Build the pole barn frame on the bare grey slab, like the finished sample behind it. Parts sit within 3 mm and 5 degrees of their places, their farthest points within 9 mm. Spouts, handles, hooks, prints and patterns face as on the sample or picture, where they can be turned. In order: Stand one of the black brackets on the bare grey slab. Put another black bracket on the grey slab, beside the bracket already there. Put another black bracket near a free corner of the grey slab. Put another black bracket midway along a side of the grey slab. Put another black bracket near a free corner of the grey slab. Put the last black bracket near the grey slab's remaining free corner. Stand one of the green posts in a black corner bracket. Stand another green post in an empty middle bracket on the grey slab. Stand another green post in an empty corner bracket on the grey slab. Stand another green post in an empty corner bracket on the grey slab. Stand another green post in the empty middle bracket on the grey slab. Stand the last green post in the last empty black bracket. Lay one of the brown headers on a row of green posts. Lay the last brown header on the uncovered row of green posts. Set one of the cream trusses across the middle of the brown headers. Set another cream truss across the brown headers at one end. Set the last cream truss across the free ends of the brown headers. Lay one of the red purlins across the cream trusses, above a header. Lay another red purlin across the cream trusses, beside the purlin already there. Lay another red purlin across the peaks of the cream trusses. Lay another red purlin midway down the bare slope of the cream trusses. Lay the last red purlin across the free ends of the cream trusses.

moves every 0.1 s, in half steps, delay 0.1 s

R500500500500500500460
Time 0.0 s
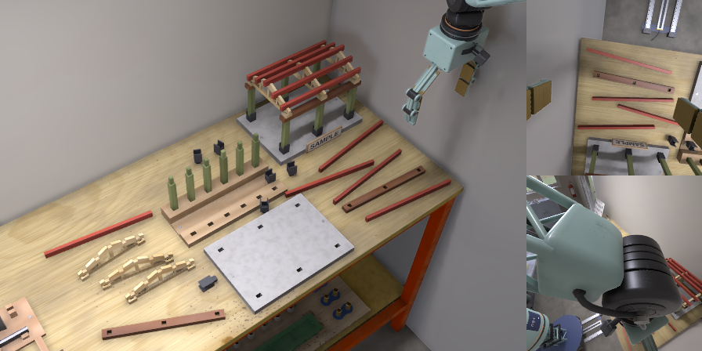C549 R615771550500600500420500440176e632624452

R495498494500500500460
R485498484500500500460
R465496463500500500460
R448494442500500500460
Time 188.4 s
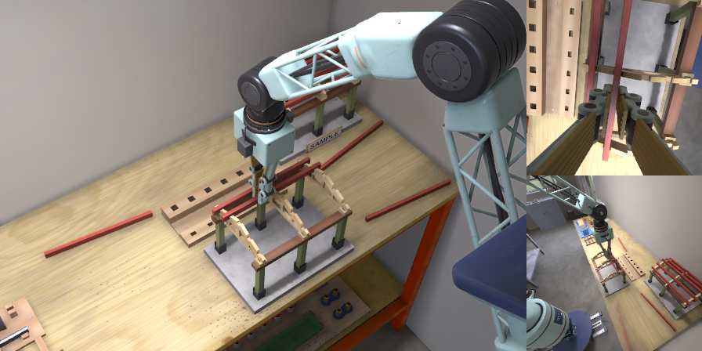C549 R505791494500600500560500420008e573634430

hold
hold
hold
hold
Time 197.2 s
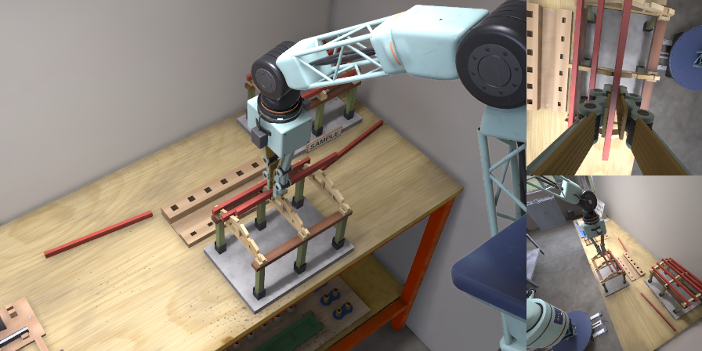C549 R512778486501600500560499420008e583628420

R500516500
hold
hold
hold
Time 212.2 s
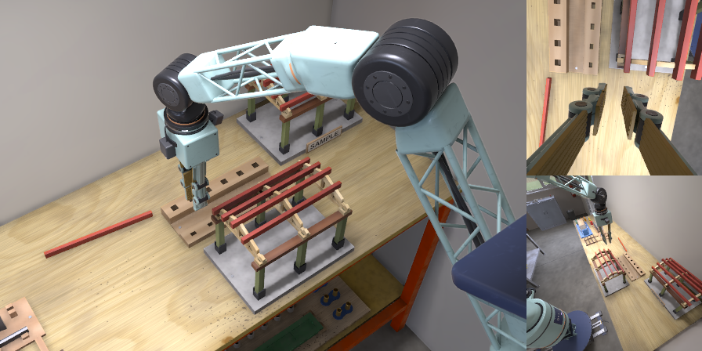C549 R461785485502600500555499416026e548647429

R395548518
R395548518502502504500
R394550517502504504500
R394550520
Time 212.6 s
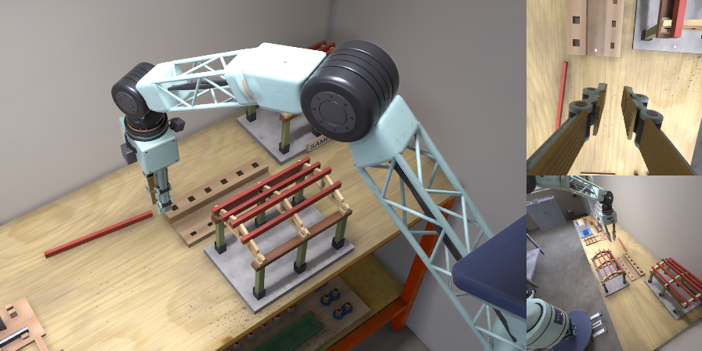C549 R439795489502600499553498415026e531662435

R395550518
R395550518501504506500
R395554518
R397558519504504505500
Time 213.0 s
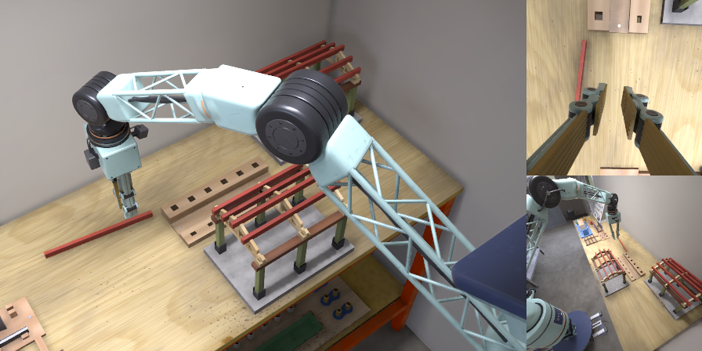C549 R418804493502600499551498414026e515682440

R401564514
R405570515504502505500
R414580517502502504500
R428586514501504506500
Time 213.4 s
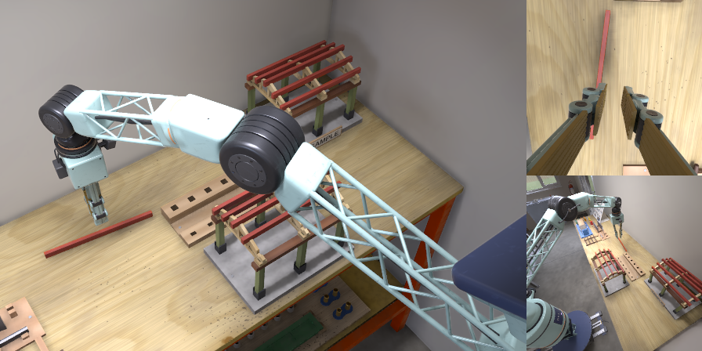C549 R399818496502600500549499413026e500708444

R447582508
R466570505
R482552501
R492534501
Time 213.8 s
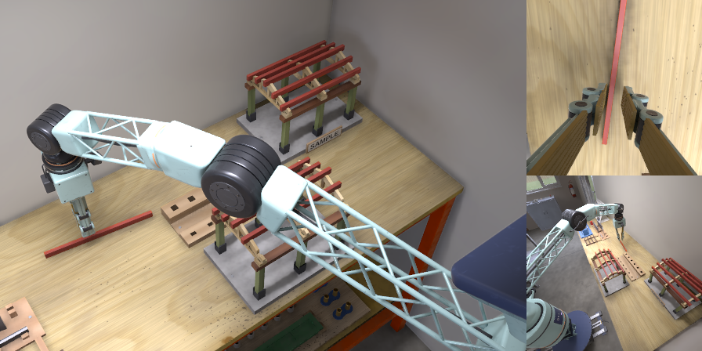C549 R391832497501600500548499412026e494723446

hold
hold
R500500500
hold
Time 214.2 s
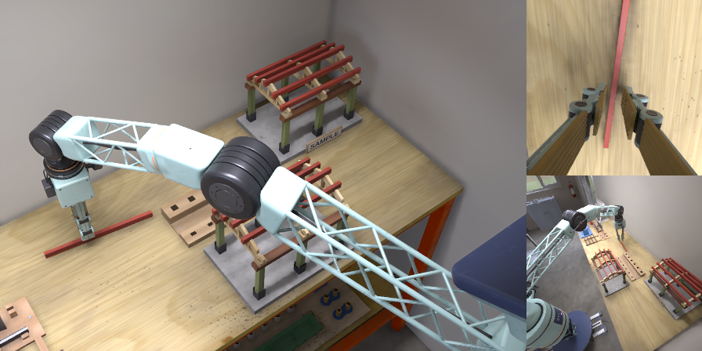C549 R391834497500600500548500412026e494723445

hold
R500508500
R499520502
R499532502
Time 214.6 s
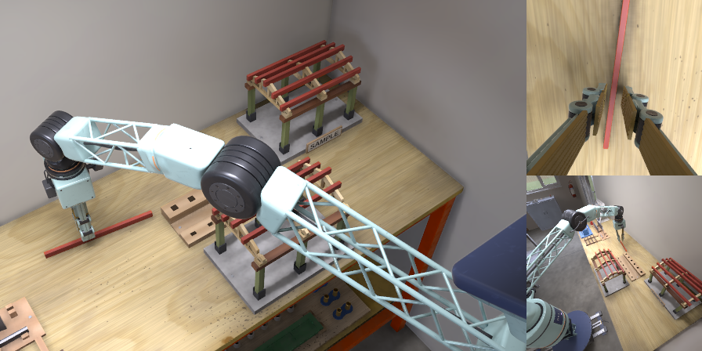C549 R391836497500600500548500412026e494723446

R499534502
R500526500
R500518500
R500508500
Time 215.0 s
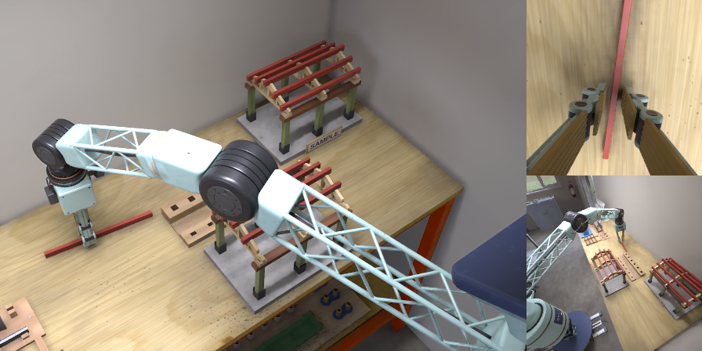C549 R391841497500600500548500412026e493726446

hold
hold
R500500500500500500474
R500500500
hold
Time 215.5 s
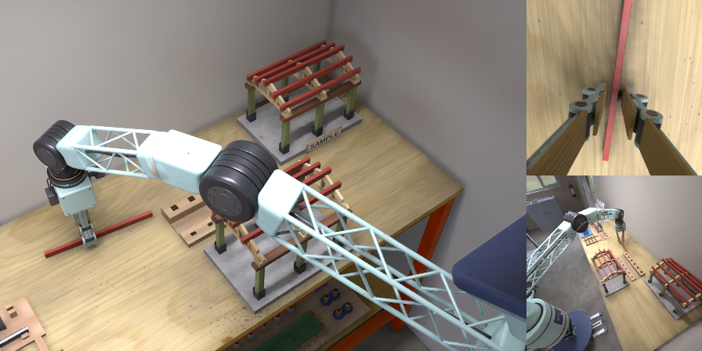C549 R391842497500600500548500412026e493726446

hold
hold
hold
hold
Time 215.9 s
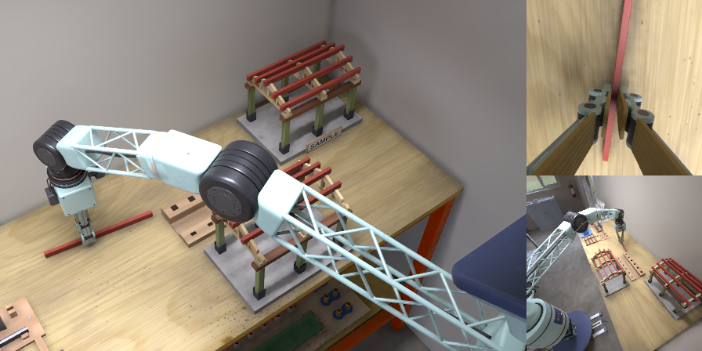C549 R391842497500600500548500412009e493726446

hold
R500484500
R500464500
R500430500
R501408498
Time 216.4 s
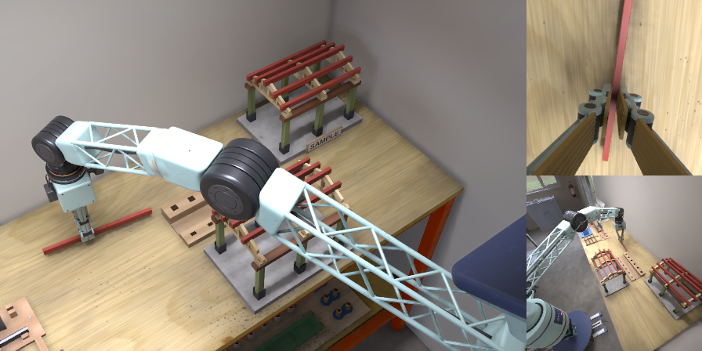C549 R391834498499600500548501412008e494722446

R507390497
R517390497500498497500
R537404493
R558416488
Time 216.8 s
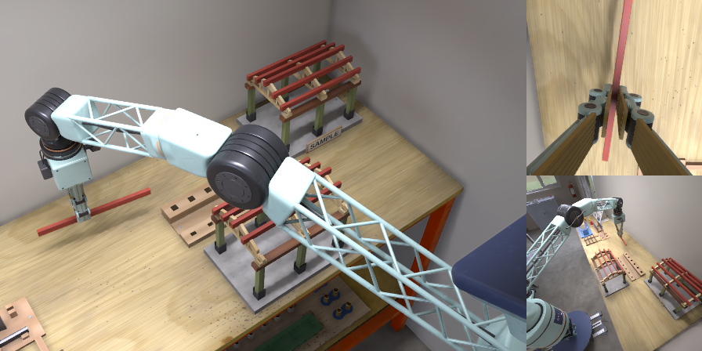C549 R394812497500600501549501413008e499709443

R576428484498498499500
R586438483
R595450482500498497500
R601454480498496496500
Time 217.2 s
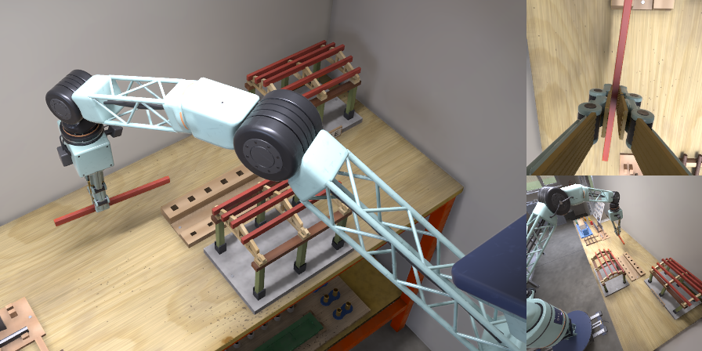C549 R412799493498600501550502413008e514683439

R608460477
R611464477498498496500
R611466477498496496500
R610466478
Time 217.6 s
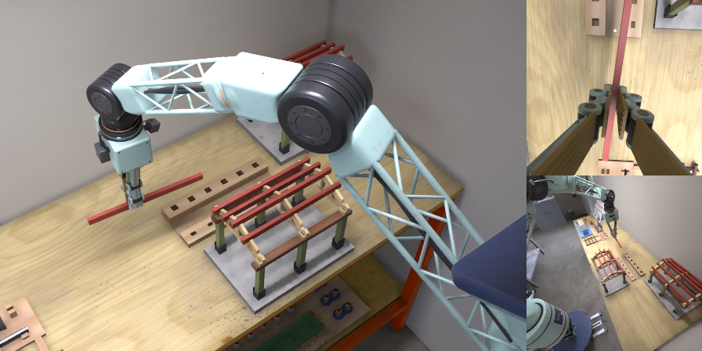C549 R434792488497600501552502415008e531661433

R610468478497496493500
R610468478
R608468477499498494500
R610468478498498496500
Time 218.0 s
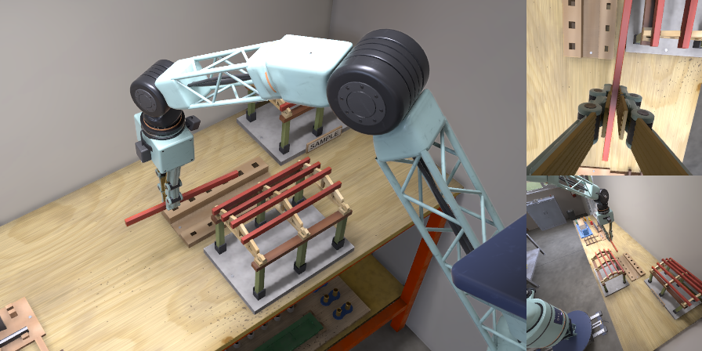C549 R457785483498600501554502416008e549646427

R610468478498496496500
R610468478
R610468478497496493500
R608468480
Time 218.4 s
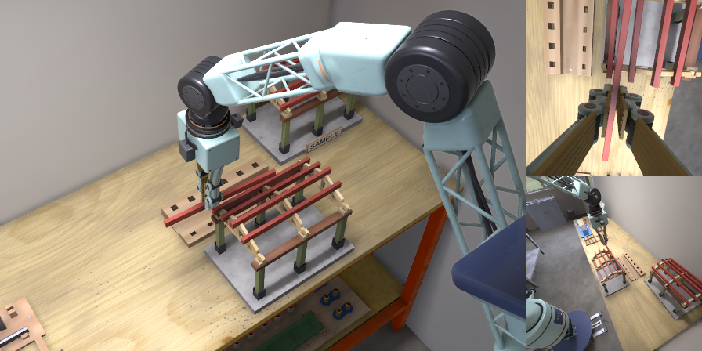C549 R481778479498600501556502417008e567634420

R610472478499496494500
R611474477
R612482478498498496500
R611492479496496495500
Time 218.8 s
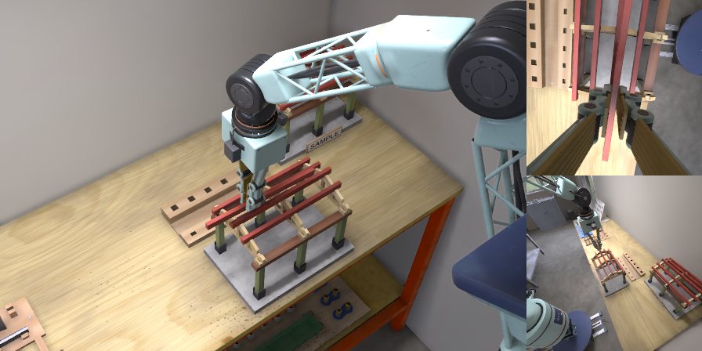C549 R504773474498600501558503419008e585625412

R600514481
R585538485499498494500
R557560489
R528572496
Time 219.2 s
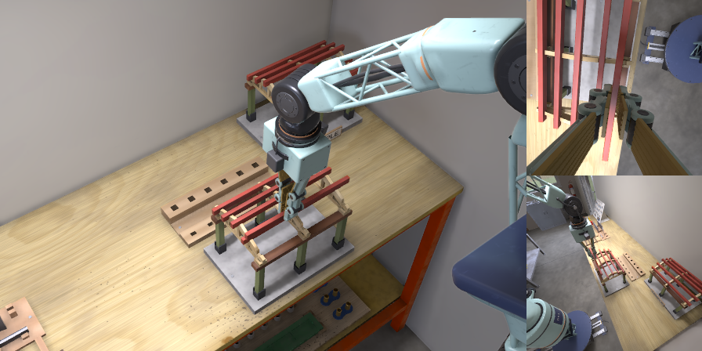C549 R522780470499600500560501420008e593622409

R507564500
R500544500
R500520500
hold
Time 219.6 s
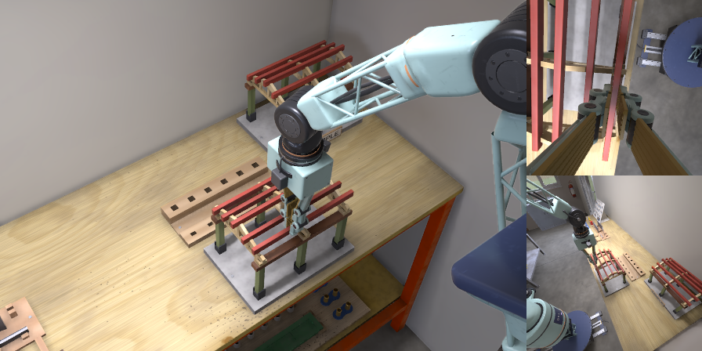C549 R523790470500600500560500420008e588624414

hold
R501500498
hold
R500504500
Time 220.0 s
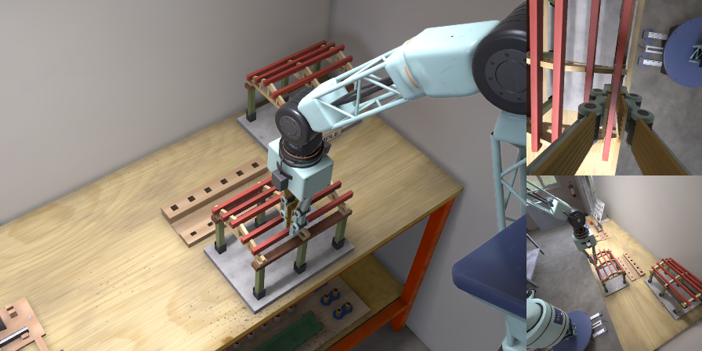C549 R523790470500600500560500420008e588624413

R499510502500498500500
R499514502
R500514500
R500512500
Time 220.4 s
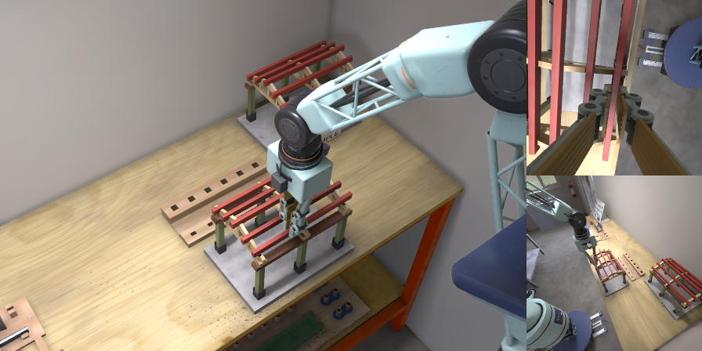C549 R523792470500600500560500420008e587625415

R500514500
R500514500
R500512500
R500508500
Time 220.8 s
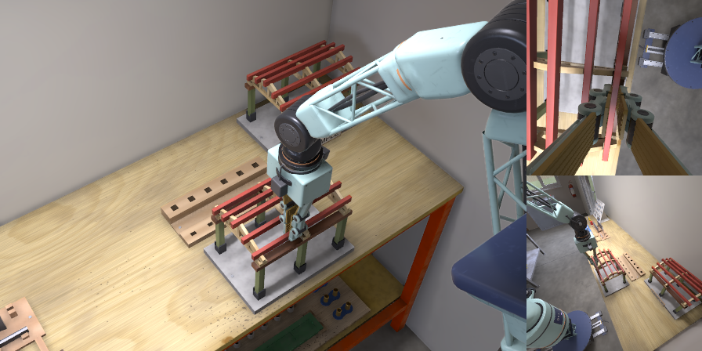C549 R523795470500600500560500420009e585626416

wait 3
R498502499
R500500500
R505500504
R509500509
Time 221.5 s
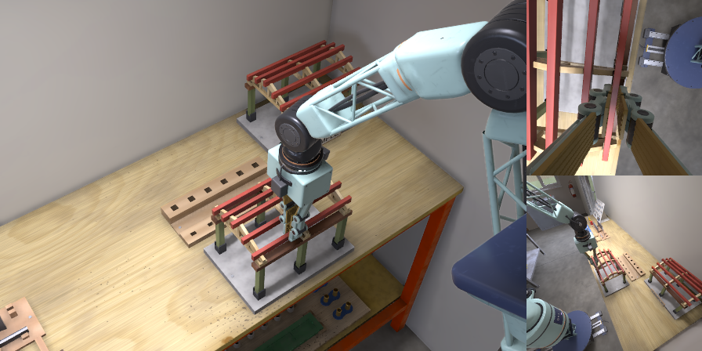C549 R523795470500600500560500420008e586626416

R512500511
R513500509
R515500511
R511500508
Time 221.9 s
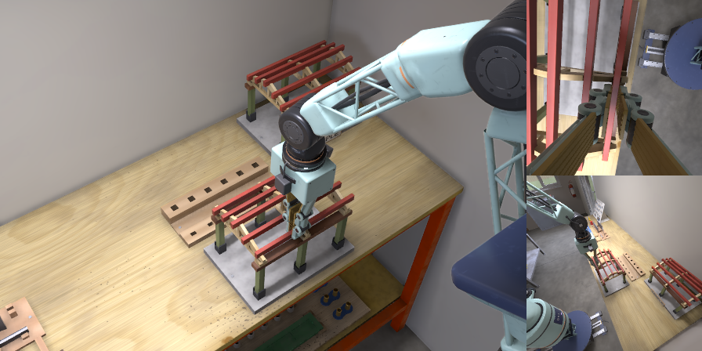C549 R526795472500600500560500420009e587625417

R506502505
R503506502
hold
hold
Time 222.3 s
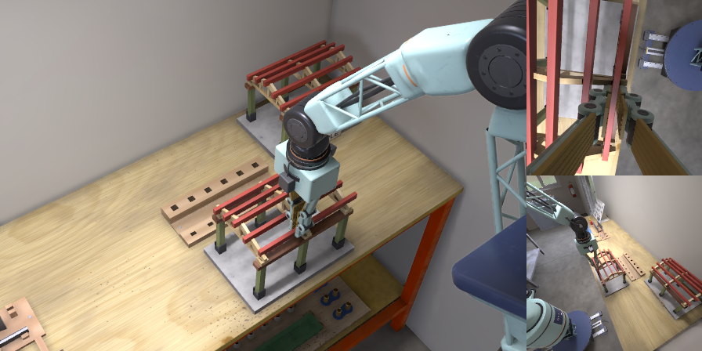C549 R527795473500600500560500420009e587625417

hold
R500502500
R500500500
R495500496
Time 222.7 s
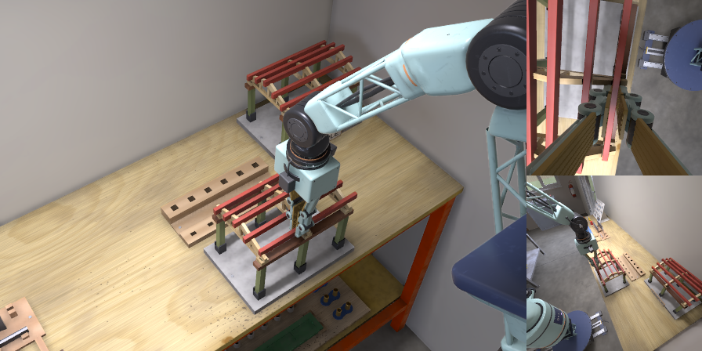C549 R527795473500600500560500420008e587625417

R490500493
R487500491
R487500491
R489500492
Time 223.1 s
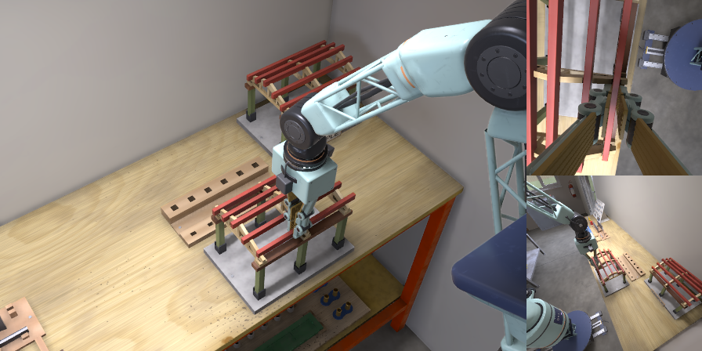C549 R525795471500600500560500420008e586625416

R489500492
R494504495
R497506498
hold
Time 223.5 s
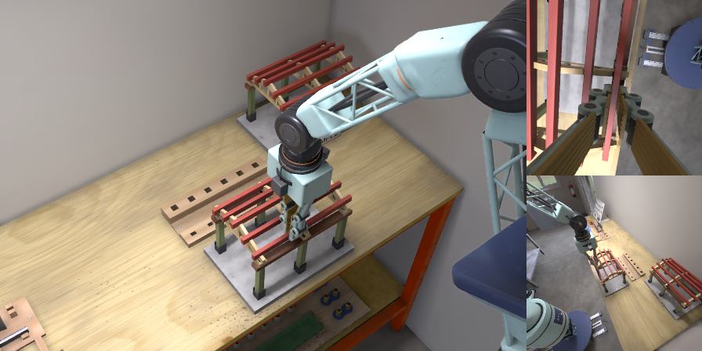C549 R523795470500600500560500420008e586626416

hold
hold
hold
hold
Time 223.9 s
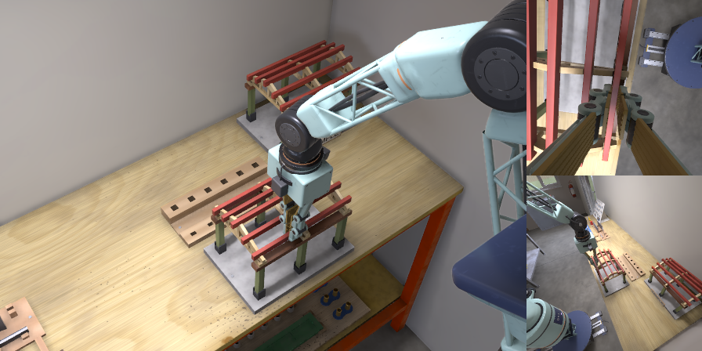C549 R523795470500600500560500420008e586626416

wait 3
R502502501
R502500501
R505500504
R510500507
R515500511
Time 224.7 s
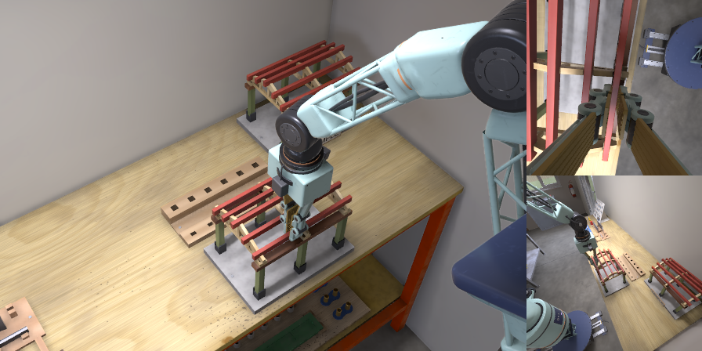C549 R524795470500600500560500420008e586626416

R515500511
R513500509
R511500508
R508502506
